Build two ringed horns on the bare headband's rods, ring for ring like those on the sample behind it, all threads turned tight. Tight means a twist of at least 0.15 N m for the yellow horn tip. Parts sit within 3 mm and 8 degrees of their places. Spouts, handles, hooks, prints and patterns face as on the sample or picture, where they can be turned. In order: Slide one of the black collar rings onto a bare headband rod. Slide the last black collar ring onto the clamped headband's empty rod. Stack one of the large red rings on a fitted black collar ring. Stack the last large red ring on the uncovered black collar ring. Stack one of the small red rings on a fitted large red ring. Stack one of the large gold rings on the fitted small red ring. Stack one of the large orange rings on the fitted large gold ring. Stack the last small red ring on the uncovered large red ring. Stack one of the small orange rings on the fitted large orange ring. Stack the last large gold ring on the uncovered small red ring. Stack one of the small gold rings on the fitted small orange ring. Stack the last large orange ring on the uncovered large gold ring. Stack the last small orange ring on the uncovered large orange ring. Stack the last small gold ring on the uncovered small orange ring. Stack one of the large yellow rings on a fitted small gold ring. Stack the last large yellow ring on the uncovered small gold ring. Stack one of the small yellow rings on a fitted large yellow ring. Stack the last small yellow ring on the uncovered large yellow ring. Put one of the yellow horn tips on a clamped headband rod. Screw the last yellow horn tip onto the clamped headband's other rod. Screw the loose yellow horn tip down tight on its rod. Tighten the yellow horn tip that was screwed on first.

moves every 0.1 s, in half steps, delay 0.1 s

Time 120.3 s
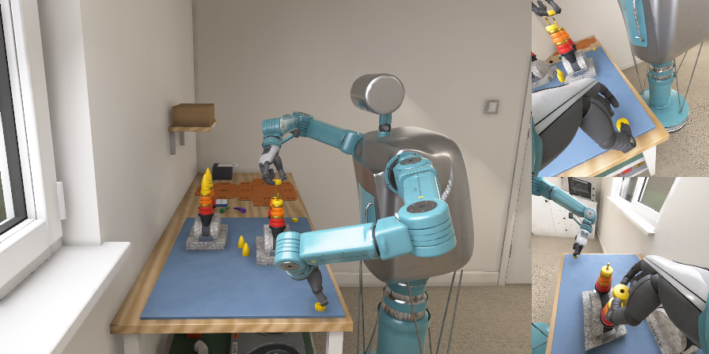C513 R510581583533591474438500421016t517524606i517567608m506544567e538542681 L536629487543590502504500400024t516481607i516426608m506457574e576565441

L498500502
hold
L500500500
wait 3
R498504500 L500502500t500499500i500501500
R498506500 L500504500t500497499i500503499m500500499
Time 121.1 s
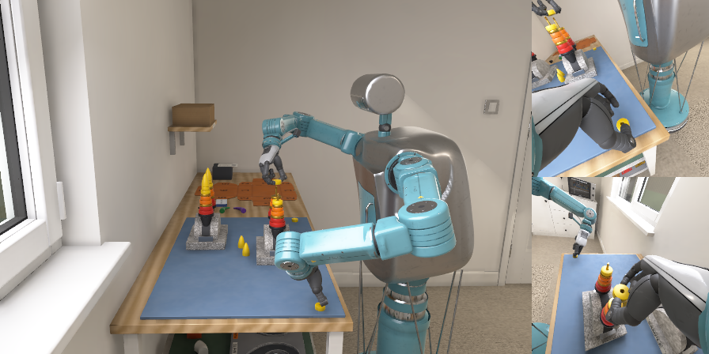C513 R510581583533591474438500421016t517524606i517567608m506544567e538542681 L535629488542591502504500400024t516481607i516426608m506457574e576565441

R500506500 L500506500t500500499i500501500m500499500
R500506500 Lt500498499i500503499m500500499
R500508500 L500504500t500500501i500500501m500500501
R500510500 L500504500t500500501i500501500
R500512500 L500504500t500497499i500503499m500500499
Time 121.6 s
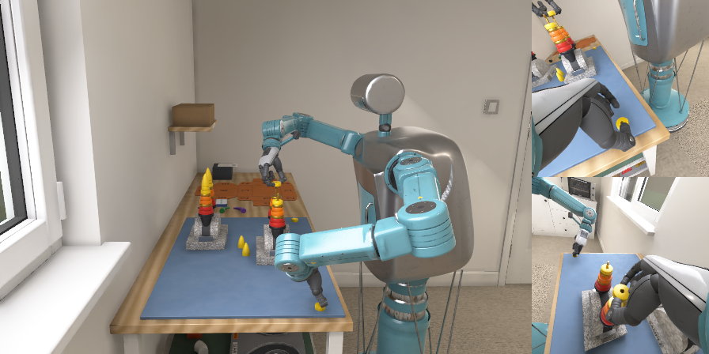C513 R510583583533591474438500421016t517524606i517567608m506544567e538543681 L535630488542591502504500400021t516479606i517428608m506457574e576566441

R500514500 L500506500t500499500i500499500m500500501
R500522500 L500514500
R500530500e500504502 L498522500m500500501
R500528500 L498524500e488504504
R500520500 L500522500t500501500e492500502
